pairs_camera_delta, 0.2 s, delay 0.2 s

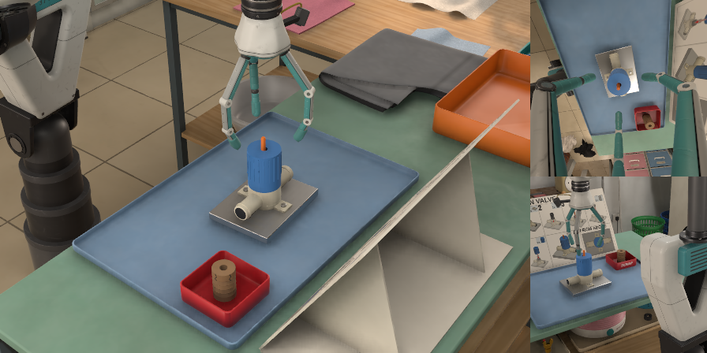R -3 -77 1244, 1 80 60, 21 58 -79, 99, tips 0 -56 199, 49 28 199, -48 28 199. Camera 843, -1 -80 -59

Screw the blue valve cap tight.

position x=+0 y=-58 z=-43 rotation rx=-0.4 ry=-0.7 rz=+0.1 grip=+1 thumb thumb_x=+0 thumb_y=+0 thumb_z=+0 index index_x=+1 index_y=+0 index_z=+0 middle middle_x=+0 middle_y=+0 middle_z=+0
